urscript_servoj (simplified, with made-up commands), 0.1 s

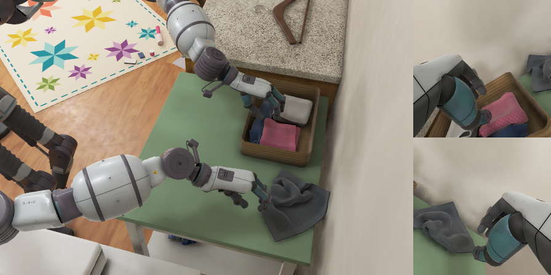R joints 95 44 -70 86 23 -46 59, 983 -252 113, 44 0 -90, 90 1 44, 30, tips 21 33 153, 30 83 155, 6 83 155. L joints 111 33 -93 86 21 -52 79, 980 84 124, 44 -2 -90, -90 3 -44, 34, tips 21 -31 153, 30 -85 154, 6 -85 154. Torso joints 407. Camera 1004 -855 1079, -16 63 -76, 97 23 -1
right: servoj([1.6559, 0.7765, -1.2258, 1.5013, 0.3948, -0.7973, 1.0325])
right: rq_move(190)
right: set_thumb([0.021, 0.033, 0.153])
right: set_index([0.030, 0.083, 0.155])
right: set_middle([0.006, 0.083, 0.155])
left: servoj([1.9307, 0.5795, -1.6259, 1.5043, 0.3595, -0.9080, 1.3873])
left: rq_move(183)
left: set_thumb([0.021, -0.031, 0.153])
left: set_index([0.030, -0.085, 0.154])
left: set_middle([0.006, -0.085, 0.154])
set_torso([0.407])

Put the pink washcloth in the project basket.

right: servoj([1.6561, 0.7758, -1.2260, 1.5005, 0.3947, -0.7979, 1.0322])
right: set_thumb([0.021, 0.032, 0.154])
right: set_middle([0.006, 0.084, 0.155])
left: servoj([1.9379, 0.5850, -1.6208, 1.5176, 0.3750, -0.9196, 1.3758])
left: rq_move(149)
left: set_thumb([0.022, -0.022, 0.153])
left: set_index([0.030, -0.094, 0.154])
left: set_middle([0.006, -0.094, 0.154])
